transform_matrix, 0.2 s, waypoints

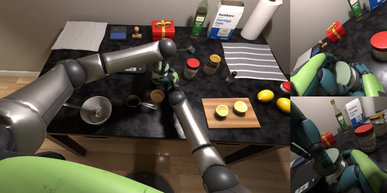R 645 149 45, 35 83 -45, 92 -39 0, 76, tips 16 0 125, 23 91 125, 6 92 125, -10 42 56, -22 42 51. L 646 153 108, -1 0 -100, -90 -44 1, 73, tips 15 -5 125, 21 -94 125, 4 -94 125, -13 -87 121, -28 -90 109. Camera 114 26 687, 49 20 -85, 37 -93 0
right matrix: 0.173 0.922 0.346 0.645 0.410 -0.387 0.826 0.149 0.896 -0.001 -0.445 0.045; gripper: 0.076; thumb: 0.016 0.000 0.125; index: 0.023 0.091 0.125; middle: 0.006 0.092 0.125; ring: -0.010 0.042 0.056; little: -0.022 0.042 0.051
left matrix: 0.442 -0.897 -0.011 0.646 -0.897 -0.442 0.000 0.153 -0.005 0.010 -1.000 0.108; gripper: 0.073; thumb: 0.015 -0.005 0.125; index: 0.021 -0.094 0.125; middle: 0.004 -0.094 0.125; ring: -0.013 -0.087 0.121; little: -0.028 -0.090 0.109

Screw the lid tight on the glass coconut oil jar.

right matrix: 0.170 0.923 0.345 0.645 0.411 -0.384 0.827 0.150 0.896 0.001 -0.445 0.045; gripper: 0.062; thumb: 0.019 0.050 0.117; index: 0.022 0.065 0.123; middle: 0.006 0.069 0.122; ring: -0.010 0.043 0.056
left matrix: 0.073 -0.997 -0.008 0.645 -0.997 -0.073 -0.004 0.152 0.003 0.009 -1.000 0.107; gripper: 0.058; thumb: 0.018 -0.048 0.117; index: 0.020 -0.066 0.124; middle: 0.004 -0.078 0.124; ring: -0.012 -0.083 0.121
